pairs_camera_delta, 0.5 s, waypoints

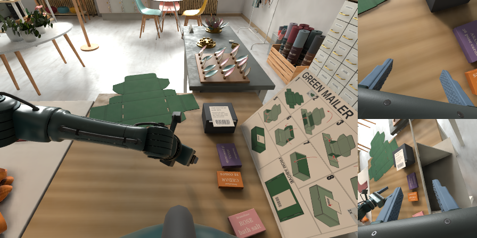R 414 -21 365, -42 14 90, 87 36 35, 56. L 10 112 575, 26 29 92, 86 37 -36, 88. Base. Head 0 43. Camera 529, 0 -73 -68

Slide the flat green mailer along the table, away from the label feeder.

R: position x=+0 y=+0 z=+0 | L: position x=-91 y=-84 z=+95 rotation rx=+1.7 ry=-19.7 rz=-20.0 grip=+3 | base forward=+0 left=+0 turn_left=+0.0
